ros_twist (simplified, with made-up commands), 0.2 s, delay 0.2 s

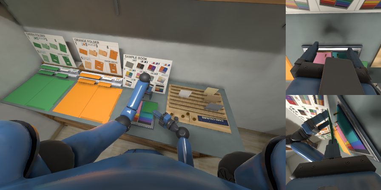R 411 -64 94, 68 70 -23, -34 2 -94, 1. L 578 13 62, 8 -1 -100, -36 -93 -2, 94. Base. Camera 104 4 731, 58 3 -81, 6 -100 0

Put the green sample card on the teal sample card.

right_twist: {linear: {x: 0.022, y: 0.014, z: -0.010}, angular: {x: 0.08, y: 0.03, z: 0.04}}
right_gripper: {position: 0.000}
left_twist: {linear: {x: 0.000, y: 0.000, z: 0.000}, angular: {x: 0.00, y: 0.00, z: 0.00}}
left_gripper: {position: 0.094}
cmd_vel: {linear: {x: 0.000, y: 0.000}, angular: {z: 0.00}}
